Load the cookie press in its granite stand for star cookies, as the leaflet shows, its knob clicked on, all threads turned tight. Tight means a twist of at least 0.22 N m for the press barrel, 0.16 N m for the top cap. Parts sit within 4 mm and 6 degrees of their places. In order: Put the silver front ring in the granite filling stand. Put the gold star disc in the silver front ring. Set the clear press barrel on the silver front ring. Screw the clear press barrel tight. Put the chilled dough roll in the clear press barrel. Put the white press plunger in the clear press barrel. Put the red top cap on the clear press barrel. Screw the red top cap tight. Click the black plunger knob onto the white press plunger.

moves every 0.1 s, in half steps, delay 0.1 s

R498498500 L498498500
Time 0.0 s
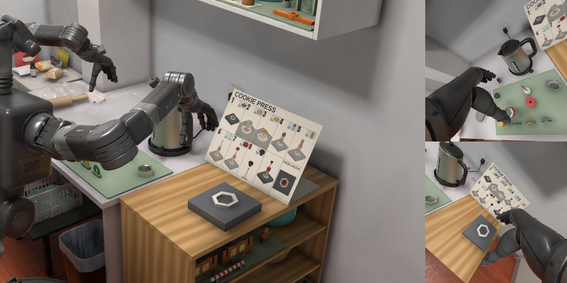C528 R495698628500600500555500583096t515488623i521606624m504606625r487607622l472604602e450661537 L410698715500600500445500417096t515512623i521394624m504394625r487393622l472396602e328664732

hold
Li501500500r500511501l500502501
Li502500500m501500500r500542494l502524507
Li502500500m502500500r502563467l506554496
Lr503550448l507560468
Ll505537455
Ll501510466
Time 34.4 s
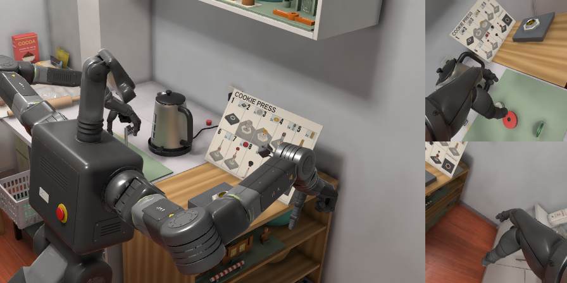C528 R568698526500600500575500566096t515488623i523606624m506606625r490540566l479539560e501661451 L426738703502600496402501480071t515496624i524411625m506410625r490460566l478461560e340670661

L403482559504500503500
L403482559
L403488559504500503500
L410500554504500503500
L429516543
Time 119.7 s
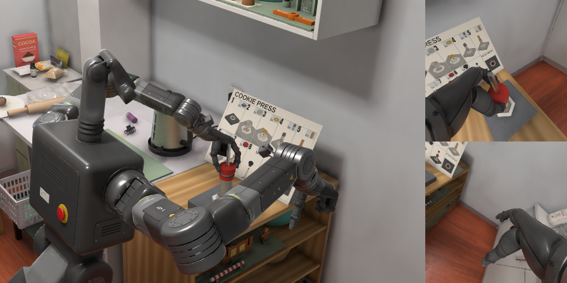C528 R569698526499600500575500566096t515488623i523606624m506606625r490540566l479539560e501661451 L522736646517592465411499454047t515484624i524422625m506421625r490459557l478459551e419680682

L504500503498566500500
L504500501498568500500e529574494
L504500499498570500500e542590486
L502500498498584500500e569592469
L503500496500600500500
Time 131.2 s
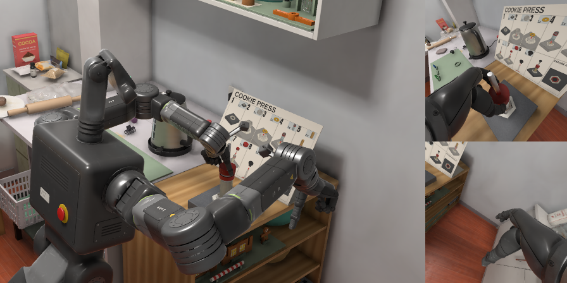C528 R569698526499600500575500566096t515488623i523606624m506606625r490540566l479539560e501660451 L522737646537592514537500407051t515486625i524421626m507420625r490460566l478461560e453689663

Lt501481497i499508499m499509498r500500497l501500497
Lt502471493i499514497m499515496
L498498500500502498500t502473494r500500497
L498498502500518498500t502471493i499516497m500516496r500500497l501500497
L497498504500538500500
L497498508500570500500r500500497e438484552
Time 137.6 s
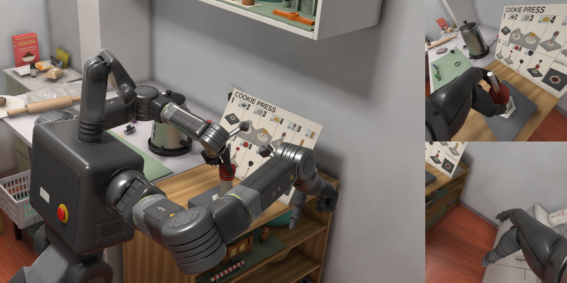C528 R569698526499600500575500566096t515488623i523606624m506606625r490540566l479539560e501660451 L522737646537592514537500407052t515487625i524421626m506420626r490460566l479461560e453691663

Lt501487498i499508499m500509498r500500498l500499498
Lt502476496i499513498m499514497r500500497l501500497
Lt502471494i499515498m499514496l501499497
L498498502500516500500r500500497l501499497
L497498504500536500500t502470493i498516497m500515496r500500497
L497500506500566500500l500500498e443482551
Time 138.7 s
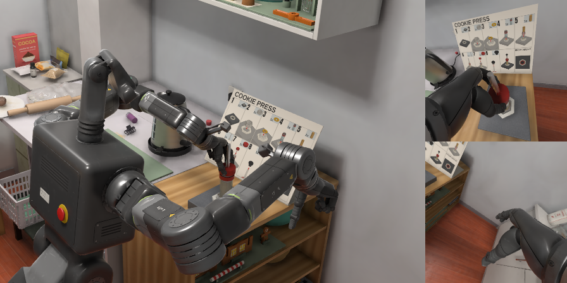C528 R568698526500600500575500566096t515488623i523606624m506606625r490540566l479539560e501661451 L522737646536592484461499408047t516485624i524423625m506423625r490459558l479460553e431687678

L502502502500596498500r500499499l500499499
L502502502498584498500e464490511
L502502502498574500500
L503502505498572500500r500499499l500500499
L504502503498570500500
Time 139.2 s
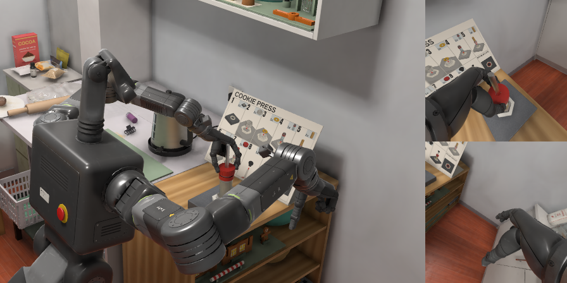C528 R569698526499600500575500566096t515488623i523606624m506606625r490540566l479539560e501661451 L522737646514592464407499462047t516485624i524423625m506423625r490458557l478458551e418686682

L504500501498572500500e530566490
L504500499498576500500e547584480
L505502497498588500500
L503502496498600500500
L501500494498590500500
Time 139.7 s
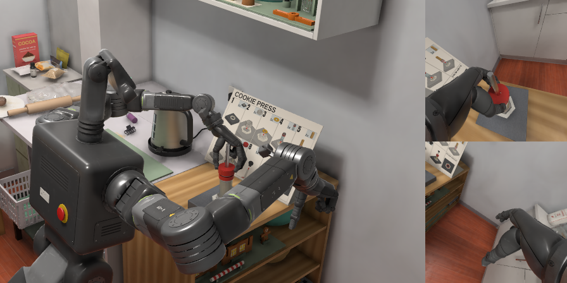C528 R568698526500600500575500566096t515488623i523606624m506606625r490540566l479539560e501661451 L522737647490592462403499524047t516485624i524423625m506423625r490458556l478458551e427699679

L501500494498570500500
L499500496498540500500
L496500497500518500500
hold
Lt499470493r500499500
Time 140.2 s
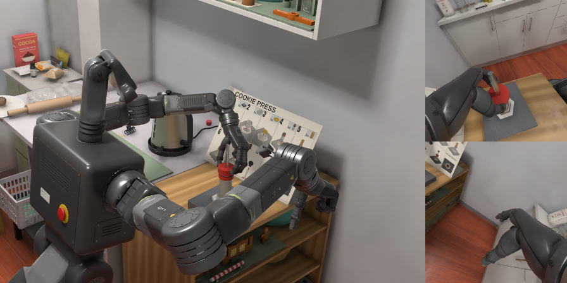C528 R569698526499600500575500566096t515488623i523606624m506606625r490540566l479539560e501660451 L523737646473592470426500567047t516486624i524423625m506423625r490458556l478458551e444700670

hold
L498500498t499483498i499508499m500508499
Lt500498500i500501500m500501500r500501500
Lt501501500i500499500m500499500
Lt501501500i500498500m500498500
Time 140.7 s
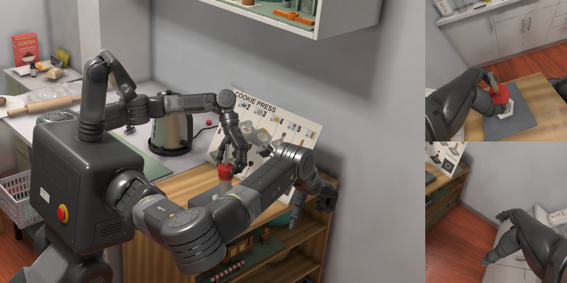C528 R569698526499600500575500566096t515488623i523606624m506606625r490540566l479539560e501660451 L523737646473592471426499568049t515487625i524423625m506423625r490457556l478458551e444700669

Lt500501500i500498500m500498500
Lt500502500i500497500m500498500
L496498501500490500500t500506500i500493500m500492500r500501502l500501501
L495498503500470500500t500505500r500501506l501502505
L494498503500446500500t500503500m501495500r500501505l501501504
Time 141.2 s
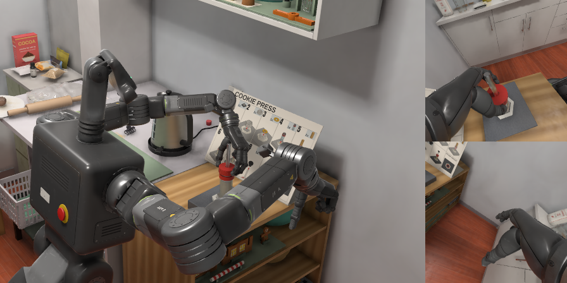C528 R569698526499600500575500566096t515488623i523606624m506606625r490540566l479539560e501661451 L523738646473592471425499566057t516491624i524418626m506418625r490458556l478458551e443700670

L494496503500420498500l500500504
L492498503500406498500t500499500i500499500r500500502l500501504e404478551
L492498501500408498500e416460541
L492496499500418500500r500500502l501501503e440452526
L492498497498424500500r500500502e464458515
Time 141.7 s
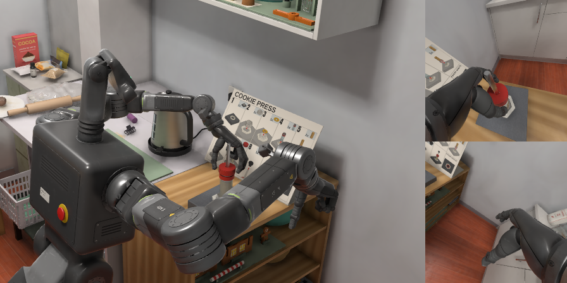C528 R568698526500600500575500566096t515488623i523606624m506606625r490540566l479539560e501660451 L522738647495592461401499510064t516493624i524414625m507413625r490459562l478461558e424698681

L494496499498424500500e477454509
L492498499498426500500r500500502
L494496499500426500500
L494500497500420500500
L496496497500408498500r500501501e553496481
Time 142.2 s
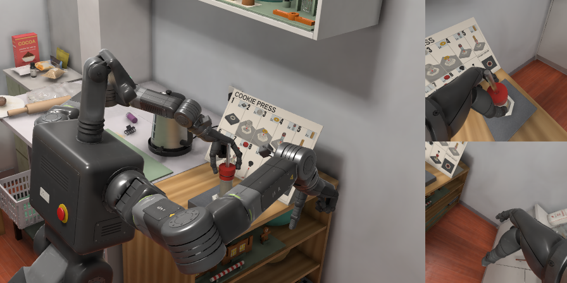C528 R569698526499600500575500566096t515488623i523606624m506606625r490540566l479539560e501660451 L522738646519592465413499450064t516493624i524414625m507413625r490459565l479461559e418689683

L497496495500396498500
L497496495502388500500e604496452
L497498494502380500500
L497498494502378500500e624508420
L497498492500388502500
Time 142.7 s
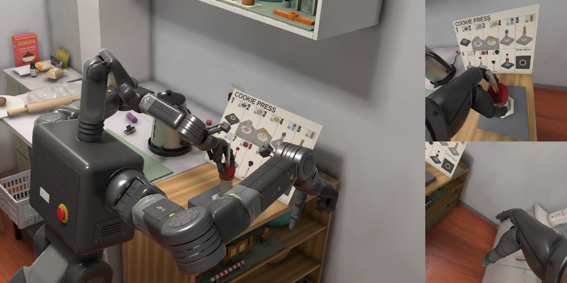C528 R569698526500600500575500566096t515488623i523606624m506606625r490540566l479539560e501660451 L522737646540591496491500400064t516493624i524414625m507413625r490460566l479461559e443690671

L497498494500410502500e583502429
L497498495500438502500e556488447
L496498497502470502500
L496500499500490502500
hold
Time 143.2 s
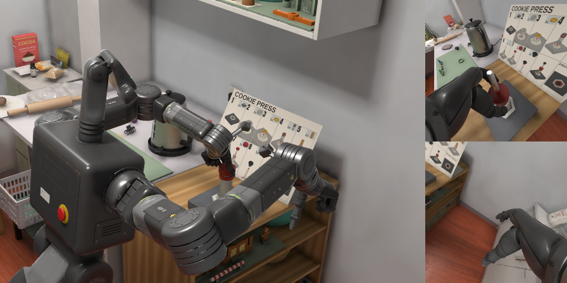C528 R569698526499600500575501566096t515488623i523606624m506606625r490540566l479539560e501661451 L522737646536591518545500411064t516493624i524414625m507413625r490460566l479461559e455689661

L498498500
Lt499499500i500501500m500502500
Lt499495500i500505500m500505500
hold
Lt500496500i500505500m500505500
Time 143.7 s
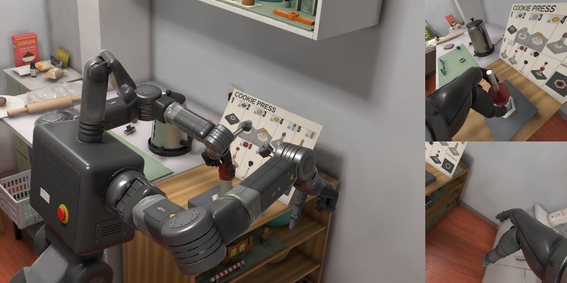C528 R569698526499600500575500566096t515488623i523606624m506606625r490540566l479539560e501661451 L522738646536592518546500411061t515491625i524415625m507416625r490460566l479461559e455689660

Lt500496500i500505500m500505500
Lt500496500i500505500m500502500
Lt500496500i500505500m500499500
Lt501493499m500504499r500500499
Lt501482497i499509499m499510498r500500497l500500498
Lt502472494i498514497m499514496
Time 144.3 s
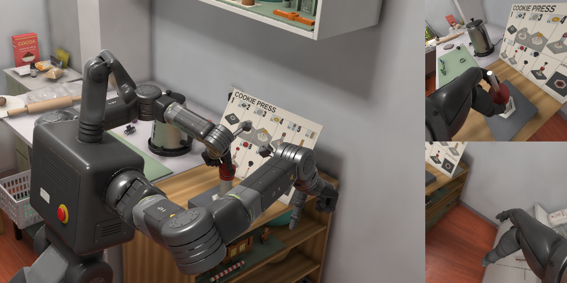C528 R569698526499600500575500566096t515488623i523606624m506606625r490540566l479539560e501661451 L522738646535592518546500411049t515485624i524421626m507421625r491460566l479461559e455689660

Li498515497m499514497r500500497l501500497
L498498502500514500500t502471493i498517497m500515496r500500497
L497498504500532500500l501499497
L497500506500562500500m500514497r500500497e449482547
L497500508500586500500l500500498
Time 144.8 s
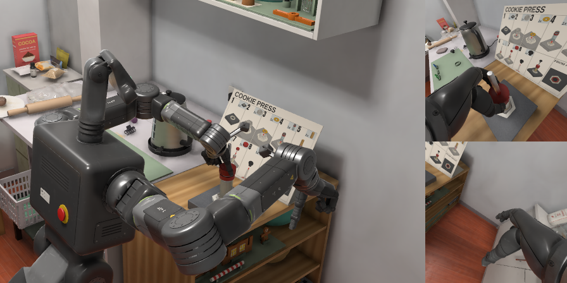C528 R569698526499600500575500566096t515488623i523606624m506606625r490540566l479539560e501661451 L522737646537592513533500406047t515484624i524423625m506422625r491460561l479460555e453689662

L497500508500602500500r499500497l500500498e403482571
L497500508498604500500e396492568
L499500506498606500500e395498558
L501502506498604500500t501471493r500499499l500499499
L501502504500598500500e423502532
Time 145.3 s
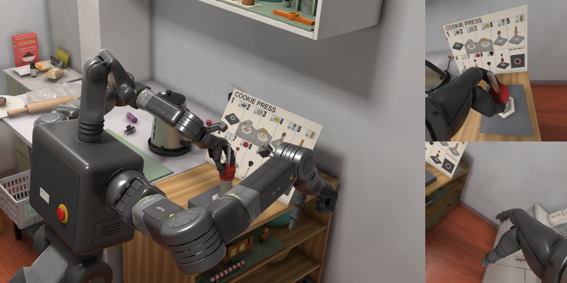C528 R568698526500600500575500566096t515488623i523606624m506606625r490540566l479539560e501660451 L522737646532592477444499417047t515484624i524422625m506422625r490460558l479460552e426686680

L502502502498588500500e447490519
L502502502498582500500r500499499l500499499
L504502503498576500500
L504502503498570498500
L504502503498566500500r500498499
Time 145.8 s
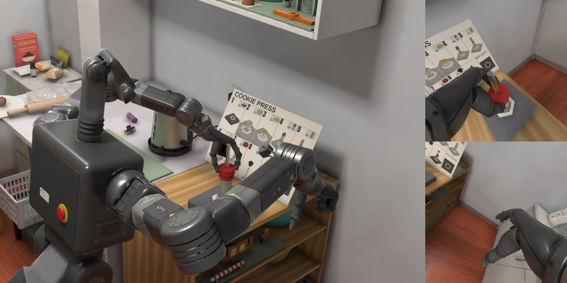C528 R569698526499600500575500566096t515488623i523606624m506606625r490540566l479539560e501660451 L522737646513592463406499466047t514484624i524423625m506422625r490459557l478458551e419684682

L502502500498560500500
L502502498498550500500
L498502498498530500500
Lt498471493m501513497
L497500495498504502500
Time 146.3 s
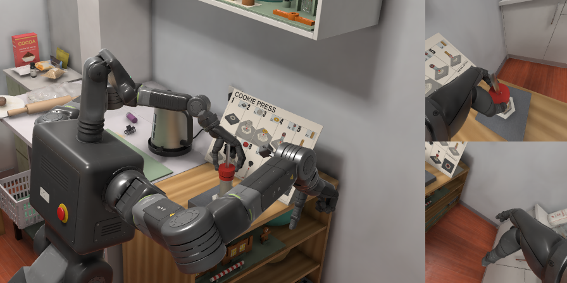C528 R569698526499600500575500566096t515488623i523606624m506606625r490540566l479539560e501660451 L522738647499592461400500504047t518485624i523422625m505423625r490457556l478458551e422691682

Lt496471493
hold
hold
L498502498500512500500e508500497
L498502498500526500500t495471493i500516497
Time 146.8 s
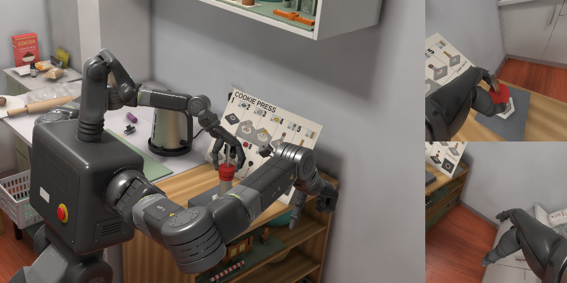C528 R569698526499600500575500566096t515488623i523606624m506606625r490540566l479539560e501660451 L522738646498592460400500504047t517485624i523423625m506423625r490457556l478458551e422692681

L498502498500528500500
hold
hold
L496502497500504500500
Lt494471493
hold
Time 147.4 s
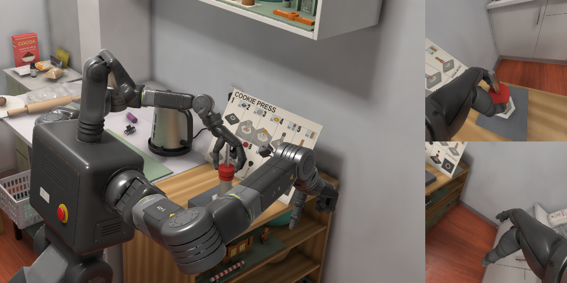C528 R569698526499600500575500566096t515488623i523606624m506606625r490540566l479539560e501660451 L522738646493592461401500517047t517485624i524423625m506423625r490457556l478458551e425693680

Lt495479496i499511498m501509498
Lt498494500i500503500m500503500
Lt500501500i500499500m500499500
Lt500501500i500498500
Lt499501500i500498500m500498500
Lt499502500i500498500m500498500
L498492500t499506499i500494500m500494500r500501502l500501501
L498472500500498500500t499508499i500491500m500489500r500501504
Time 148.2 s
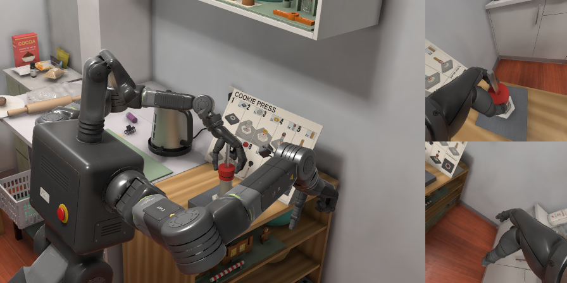C528 R569698526499600500575500566096t515488623i523606624m506606625r490540566l479539560e501660451 L522738646493592461402500518054t517488625i524419625m506419625r490457556l478458551e425693680

L498448500t499506500i500494500m500492500l501502505
L496420499502492500500m500497500r500501506l501501503
L496398501504488501500t499500500e490440501
L494384501506482499500r500501505l500500502e488426498
L487388506506478499500r499500502e478428499
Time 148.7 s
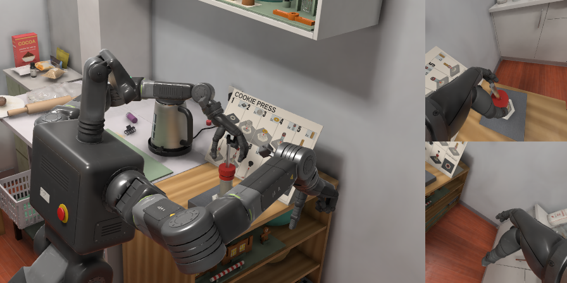C528 R569698526499600500575500566096t515488623i523606624m506606625r490540566l479539560e501660451 L522724646494592462401499514069t516495624i524412626m506411625r490459563l479460555e424686681

L461404521508472501500r500500502e451434505
L434432537508468501500l500500502e428450512
L412474550508470501500e401474519
L402510555506474501500l500500502e395494518
L399532557506478503500
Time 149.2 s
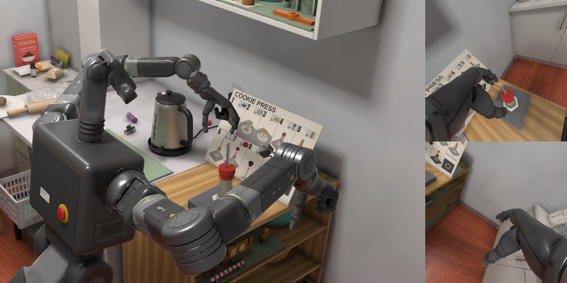C528 R569698526499600500575500566096t515488623i523606624m506606625r490540566l479539560e501660451 L512705652502595468400499491068t515495624i524412626m506411625r490459566l478461558e410672682

L399536557506478503500
L399538557508478503500
L399538557508478503500
L399536557506478503500
L399538559506478503500
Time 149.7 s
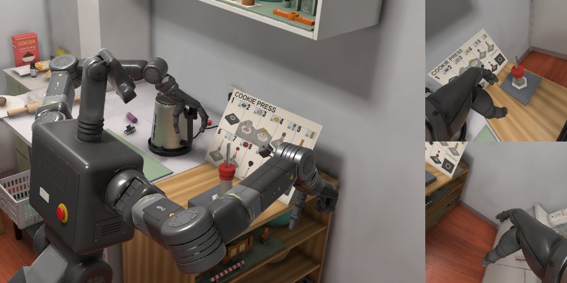C528 R568698526499600500575500566096t515488623i523606624m506606625r490540566l479539560e501660451 L488714666507596474404499472068t515495624i524412626m506411625r491459566l478461559e384677684

L401538557506478503500
L401538557506478503500
L401538557506478503500
L403538559506478503500
L407538562507478505500
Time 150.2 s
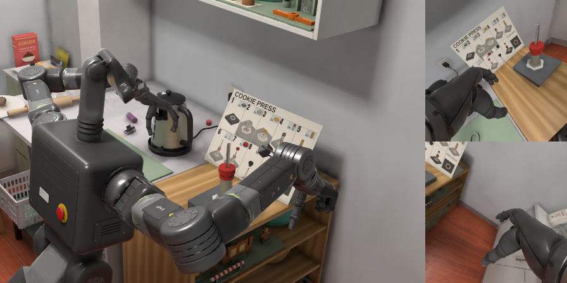C528 R568698526500600500575500566096t515488623i523606624m506606625r490540566l479539560e501660451 L464723680510597480411499454068t515495624i524412626m506411625r491459566l478461559e359685677

L410538568505478505500
L415538573505478505500
L420538580505478505500
L428538583505478505500e466514471
L433538588505478505500e476512481
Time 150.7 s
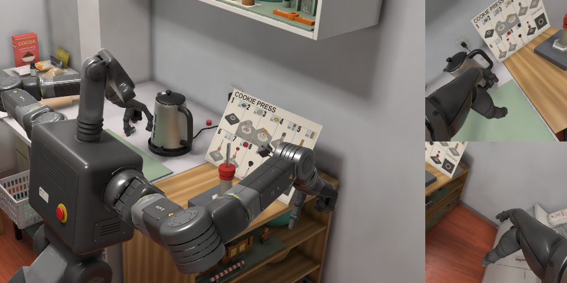C528 R568698526500600500575500566096t515488623i523606624m506606625r490540566l479539560e501660451 L442733697510599486422499438068t515495624i524412626m506411625r491459566l478461559e343691667

L435538590505478507500e486510488
L439536592505478507500e493504493
L438538594505478505500e498502498
L438538594503478505500e504500503
L438538594505478505500
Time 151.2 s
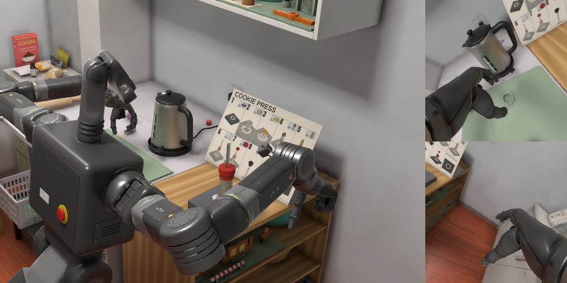C528 R568698526500600500575500566096t515488623i523606624m506606625r490540566l479539560e501661451 L424744721507599492436499423068t515495624i524412626m506411625r490459566l478461559e339693664

L441538593505476507500
L439538592505476507500
L441536593505478505500
L441536593505478505500
L441538593505478507500e535496527
